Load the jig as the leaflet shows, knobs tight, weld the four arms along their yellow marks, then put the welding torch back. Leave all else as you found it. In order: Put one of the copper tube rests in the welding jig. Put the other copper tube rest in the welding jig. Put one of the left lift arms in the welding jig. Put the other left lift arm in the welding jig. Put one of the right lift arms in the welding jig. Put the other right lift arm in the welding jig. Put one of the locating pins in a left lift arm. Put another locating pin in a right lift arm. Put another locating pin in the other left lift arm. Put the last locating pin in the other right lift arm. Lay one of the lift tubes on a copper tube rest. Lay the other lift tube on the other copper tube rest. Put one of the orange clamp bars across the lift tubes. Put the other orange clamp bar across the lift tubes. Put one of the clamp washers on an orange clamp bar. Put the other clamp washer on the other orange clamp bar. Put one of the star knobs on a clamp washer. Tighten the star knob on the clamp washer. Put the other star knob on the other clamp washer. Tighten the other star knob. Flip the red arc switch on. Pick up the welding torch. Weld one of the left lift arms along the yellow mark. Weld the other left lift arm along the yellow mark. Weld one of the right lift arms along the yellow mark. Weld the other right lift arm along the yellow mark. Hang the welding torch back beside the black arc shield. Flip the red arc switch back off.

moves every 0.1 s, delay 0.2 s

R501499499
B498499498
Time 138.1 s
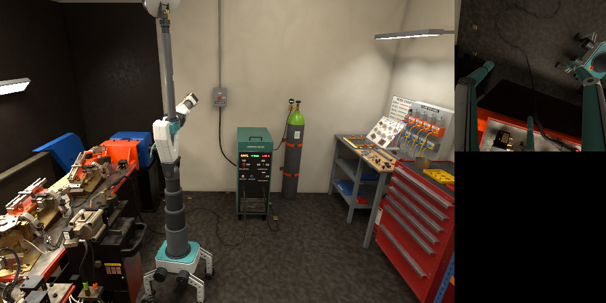C521 R351721794500600500484500401175t500404700i583548700m417548700e425593785

B494495492
B488491484
B481486476
B474481468
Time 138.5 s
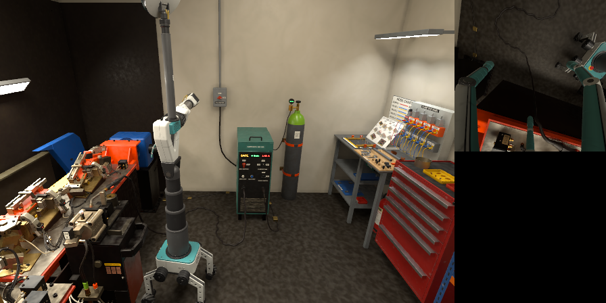C521 R356721796501600500482500402175t500404700i583548700m417548700e431593786

R502499500 B467477460
B462474453
B457471447
B452468441
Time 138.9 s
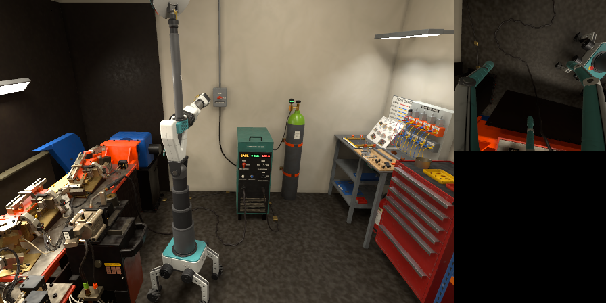C521 R383721806500600500473500404175t500404700i583548700m417548700e451593788

B447465435
B444463431
B441461428
B439460425
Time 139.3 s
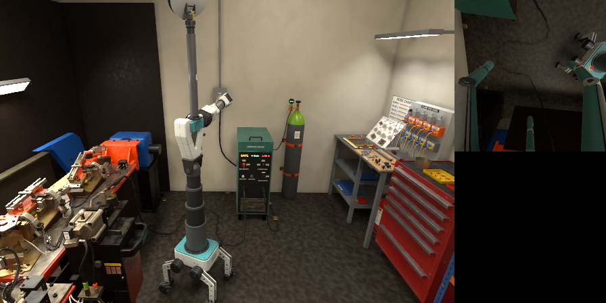C521 R443721818500600500454500411175t500404700i583548700m417548700e510593786

B437460423
B436460423
B437459423
B438460424
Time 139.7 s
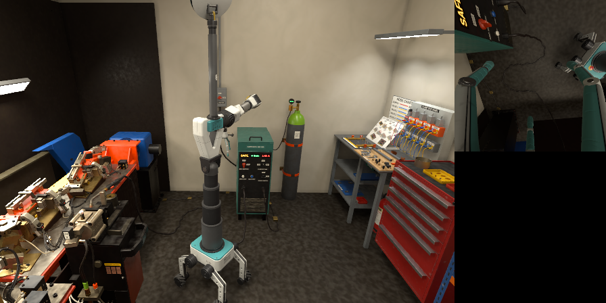C521 R509721818500600499436499423175t500404700i583548700m417548700e568593772

B440461426
B442462429
B446464433
B449467438
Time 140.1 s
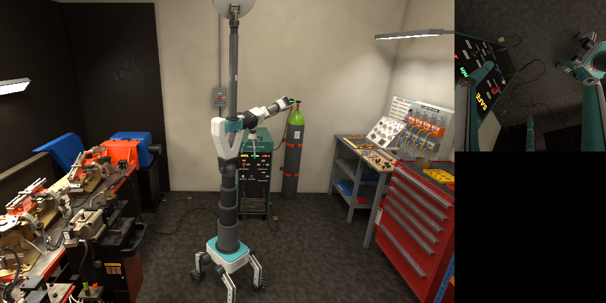C521 R572721803500600500421499438175t500404700i583548700m417548700e620593745

B454469443
B459472449
B465476456
B471480463
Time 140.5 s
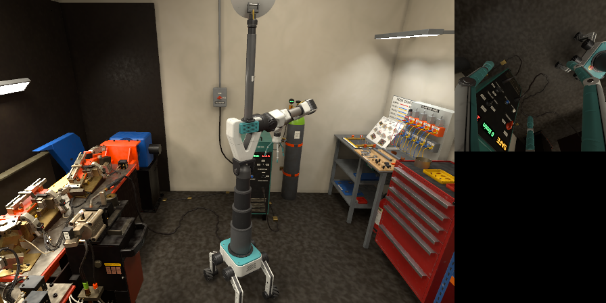C521 R614721784500600500413499451175t500404700i583548700m417548700e648593724

B477484471
B484488479
B490493488
hold
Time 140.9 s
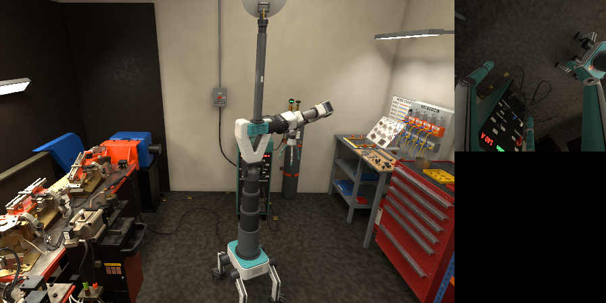C521 R641721767499600500408500460175t500404700i583548700m417548700e673593700

hold
hold
hold
hold
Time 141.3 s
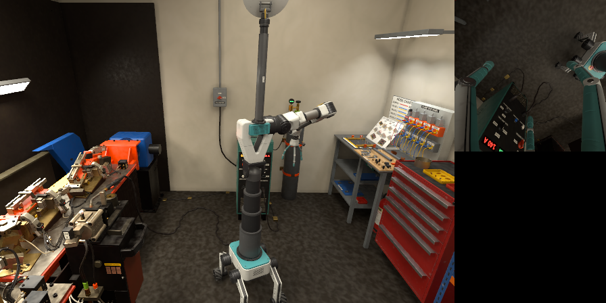C521 R642721766500600500408500461175t500404700i583548700m417548700e674593699

hold
R500499499
Re500502499
hold
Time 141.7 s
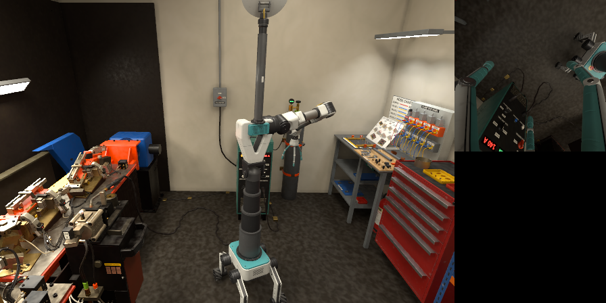C521 R643721766500600500408500461175t500404700i583548700m417548700e674593699

R499498498e500505497
Re500506496
R499498499e500508495
R500497499e499508494
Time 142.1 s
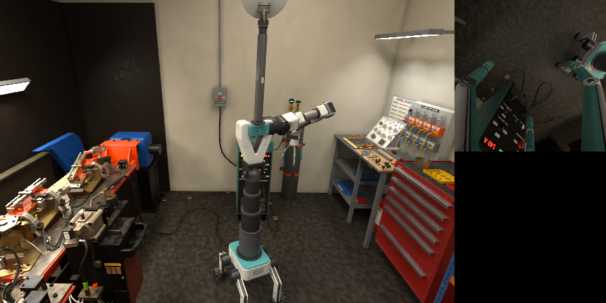C521 R643721766500600500408500461175t500404700i583548700m417548700e674594698

Re499510493
Re499511492
Re498512492
Re498513492
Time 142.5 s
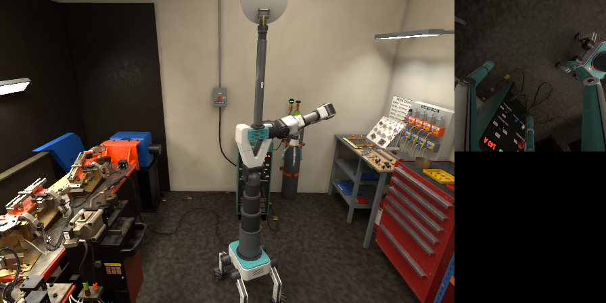C521 R643721766500600500408500461175t500404700i583548700m417548700e674596696

Re498513492
Re498513493
Re498513493
R499499498e497513493
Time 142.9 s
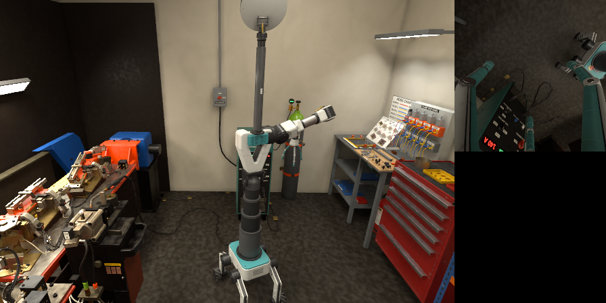C521 R643721767500600500408500461175t500404700i583548700m417548700e673600693

Re497513493
R499499499e497513494
R499499499e498511496
Re498509497
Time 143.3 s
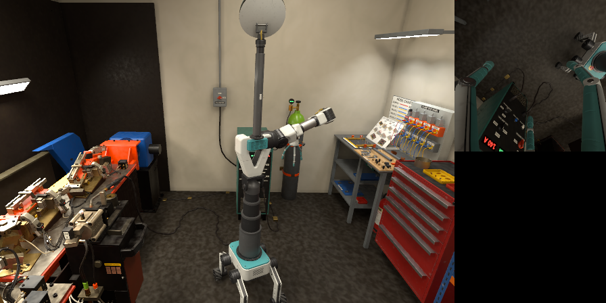C521 R643721767500600500408500461175t500404700i583548700m417548700e672603691

hold
hold
hold
hold
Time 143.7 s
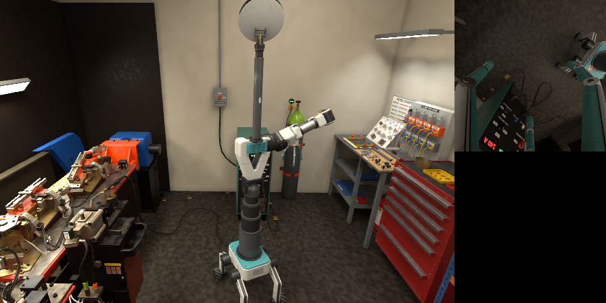C521 R643721767500600500408500461175t500404700i583548700m417548700e671604690

hold
R499500499
R497500502502501501500
R495501507504502501500
R491501513506503502500
R486502520509503504500
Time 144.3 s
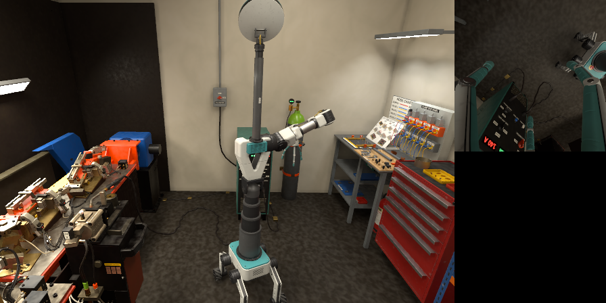C521 R642721767499600501408500462175t500404700i583548700m417548700e671605690

R481502526511504505500
R476501532514506507500
R470499536516507510500
R464496540518507513500
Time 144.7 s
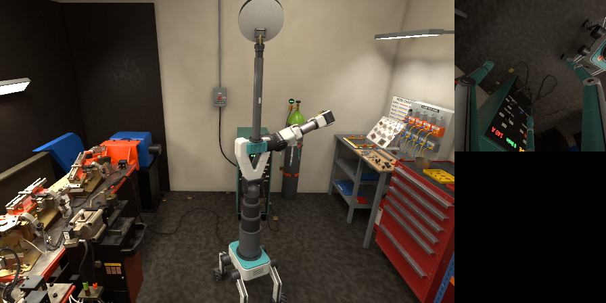C521 R637722776495599512406499466175t500404700i583548700m417548700e672608691

R457493543519507515500
R449488545520507518500
R441482545520506522500e503520509
R433475543520505526500e503520509
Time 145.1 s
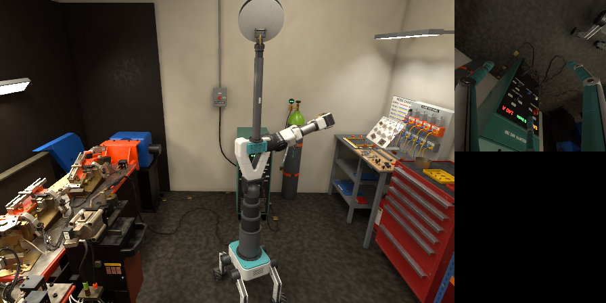C521 R624720791482593532404491473175t500404700i583548700m417548700e673613693

R427467539520503530500e502522510
R421458534520500533500e503524509
R417450525519497536500e502526510
R415442514518492537500e502525509
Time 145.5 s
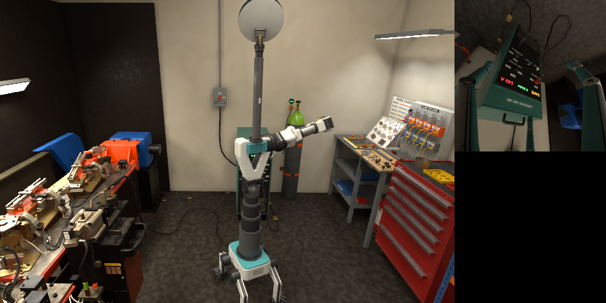C521 R600710806459575551409469473175t500404700i583548700m417548700e674620696

R417436503518487537500e500526511
R425434494520481532500e501526509
R436437483522477526500e499526510
R444445470523472520500e500525508
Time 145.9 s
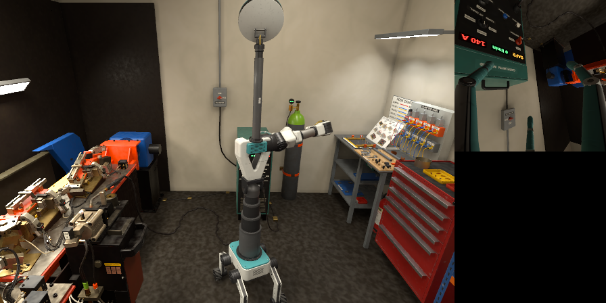C521 R573689811430543557430444455175t500404700i583548700m417548700e675629699

R448453456521468517500e499526510
R445458442514465516500e496527514
R441459432504464515500e493527520
R441461425495463512500e489528523
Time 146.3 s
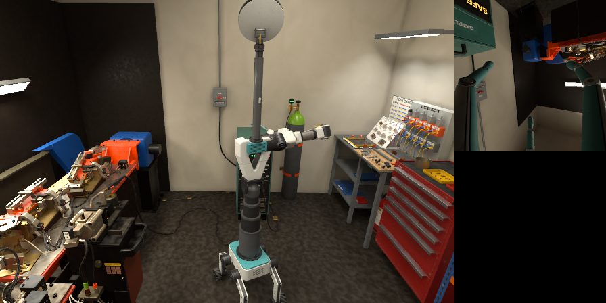C521 R553671799408515537461446425175t500404700i583548700m417548700e674637702

R445466422489463507500e487528527
R452475421486464500500e485525530
R460487421485465493500e482520531
R468499424485467485500e480515532
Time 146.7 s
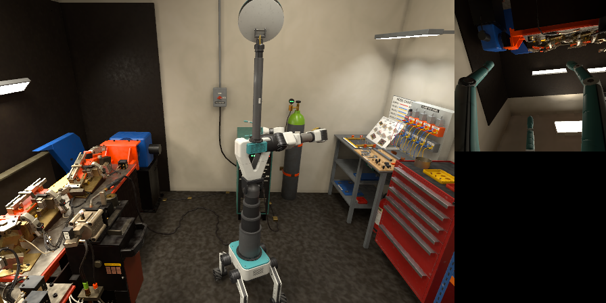C521 R535659773400506498498438422175t500404700i583548700m417548700e671645710

R476510429487469478500e478512533
R484520438489473472500e476507534
R492528448491478467500
R499534459494484463500
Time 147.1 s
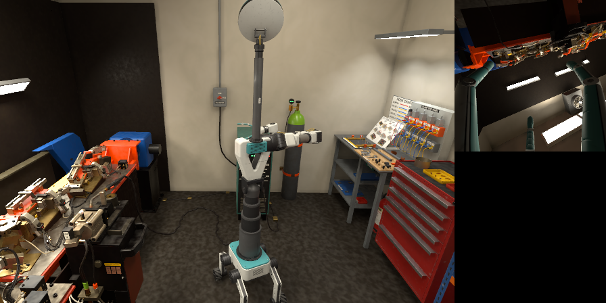C521 R527662747409521463510425434175t500404700i583548700m417548700e664650720

R505537470497489460500
R509539482500495458500
R513537495503500458500
R515535505505505458500
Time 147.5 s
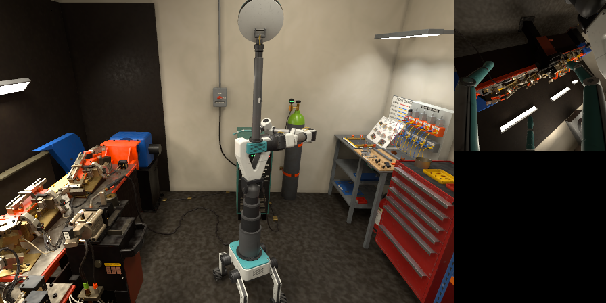C521 R529675735431552449487422438175t500404700i583548700m417548700e656649730

R517530514508509460500
R518525521510513462500
R519519526512515465500
R519513529514517469500
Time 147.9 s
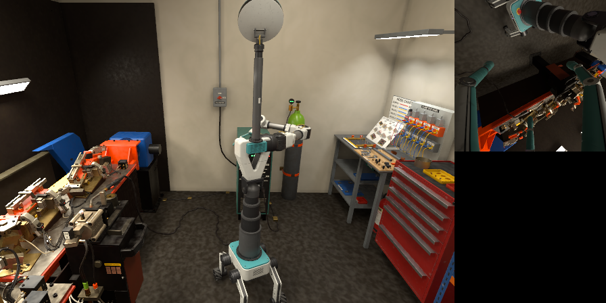C521 R536688739457580457451440437175t500404700i583548700m417548700e648645738

R518508531515518472500
R517503531515519476500
R515500530515518479500
R513497528514517482500
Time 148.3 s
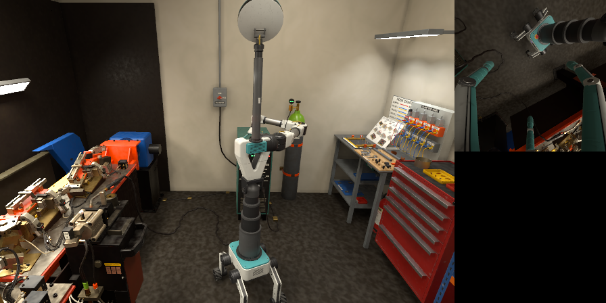C521 R544693750479595476424469442175t500404700i583548700m417548700e642640743

R511495525513515485500
R510494522511513488500
R508493517510511491500
R506494513508508493500
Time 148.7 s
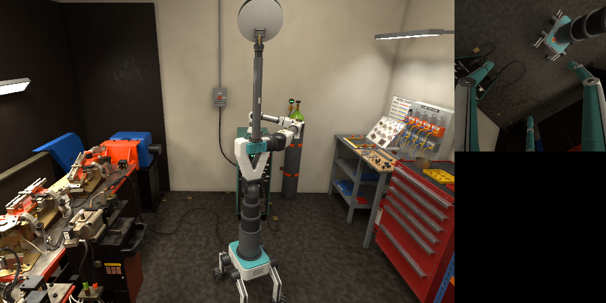C521 R549693760494600492412491454175t500404700i583548700m417548700e638635745

R503495508506506496500
hold
hold
hold
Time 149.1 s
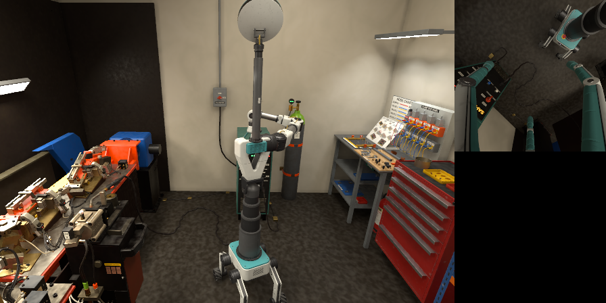C521 R551691764500600500408499461175t500404700i583548700m417548700e636633746

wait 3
R499498497
R499497497
hold
hold
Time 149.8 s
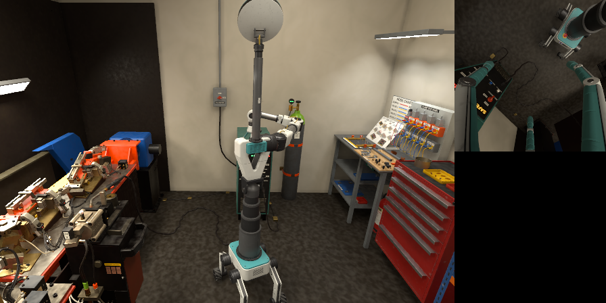C521 R551691764500600500408500461175t500404700i583548700m417548700e636633746

R499499498
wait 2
B500499499
B501495498
B502489496
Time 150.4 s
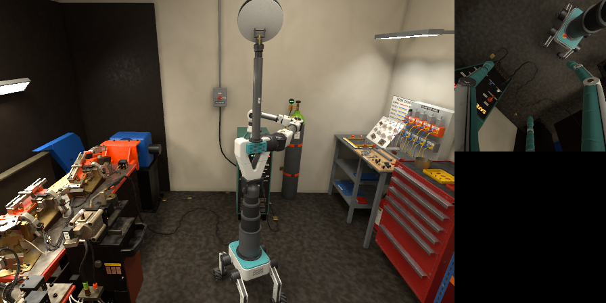C521 R551691764500600500408500461175t500404700i583548700m417548700e636633746

B503482493
B505476491
B506470489
B507465486
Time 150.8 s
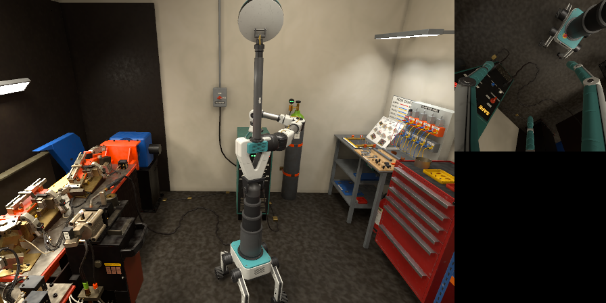C521 R558691767500600500407500463175t500404700i583548700m417548700e645633747

B508460484
B509455482
B509450481
B510446479
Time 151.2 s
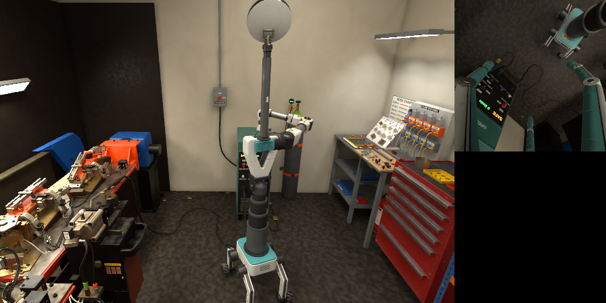C521 R578691776500600500406500467175t500404700i583548700m417548700e663633752

B511442477
B512438476
B512435475
B512432473
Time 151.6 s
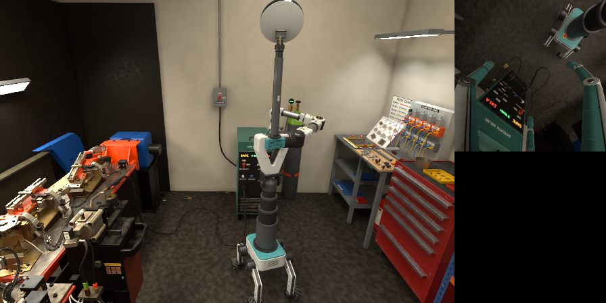C521 R607691786500600500404500473175t500404700i583548700m417548700e691633757

B513430472
B513429472
B513428472
B513427472
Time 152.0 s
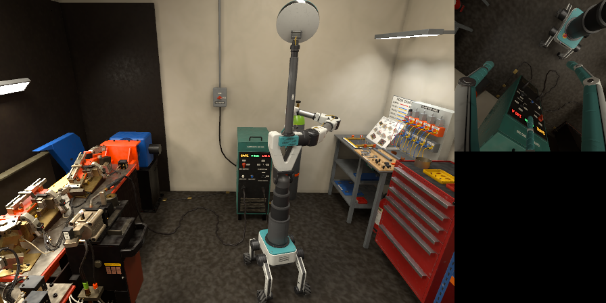C521 R643691796500600500402500481175t500404700i583548700m417548700e724633761

B513427472
B513428472
B513430473
B513432473
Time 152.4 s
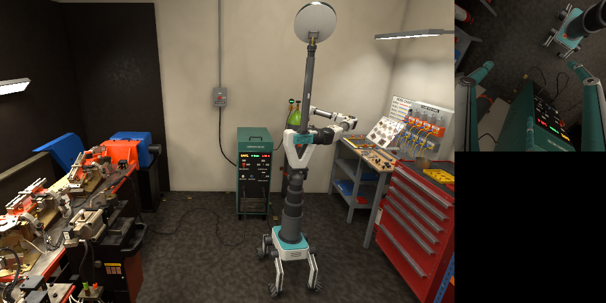C521 R682691804500600500401500489175t500404700i583548700m417548700e759633762

B512433474
B512436475
B511439476
B511443477
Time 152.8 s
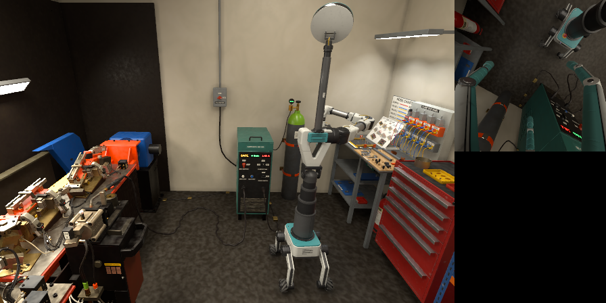C521 R718691808500600500400500496175t500404700i583548700m417548700e791633761

B510446479
B509451481
B508456483
B508462485
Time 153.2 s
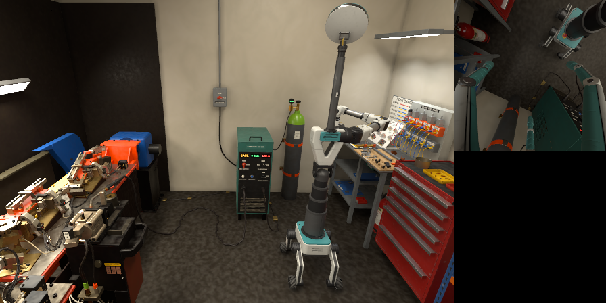C521 R747691809500600500400500503175t500404700i583548700m417548700e817633758

B507467487
B505472489
B504478491
B503484494
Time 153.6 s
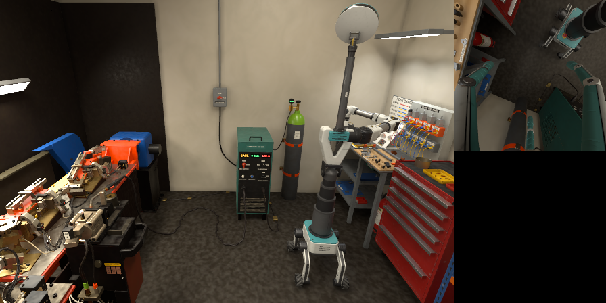C521 R766691809500600500400500506175t500404700i583548700m417548700e834633755

B502490496
B502496498
B506499498
B514499497
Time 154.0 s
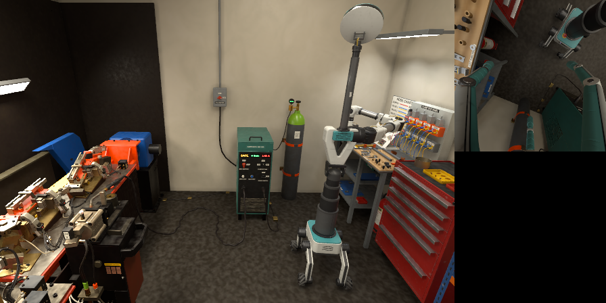C521 R772691809500600500400500508175t500404700i583548700m417548700e839633755

B525497494
B535495491
B544493488
B552492486
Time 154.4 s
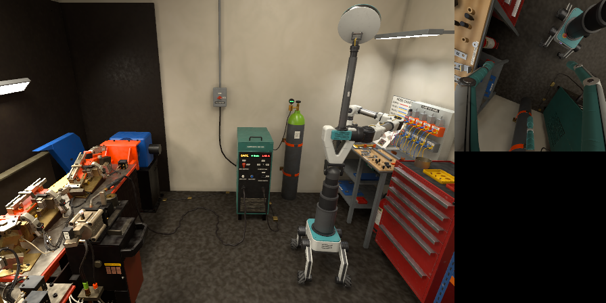C521 R775691817500600500400500509175t500404700i583548700m417548700e842633761

B558492484
B564491483
B568491482
B571490481
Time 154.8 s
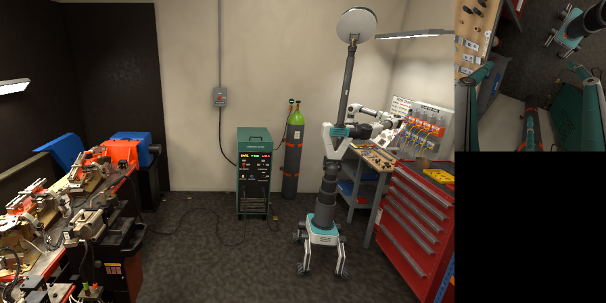C521 R786691837500600500401500514175t500404700i583548700m417548700e850633777

B571490481
B571490481
B569490482
B566490483
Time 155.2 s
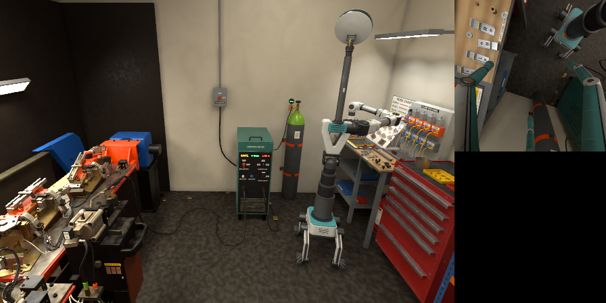C521 R800691861500600500402500519175t500404700i583548700m417548700e861633798

B561491484
B555492485
R498498498 B547493487
B539495490
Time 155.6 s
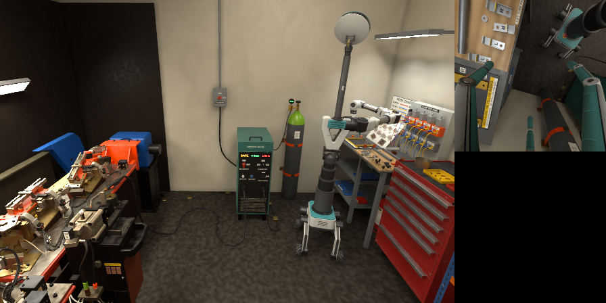C521 R814691882500600500403500524175t500404700i583548700m417548700e871633816

B529496493
B519498495
B509499497
hold
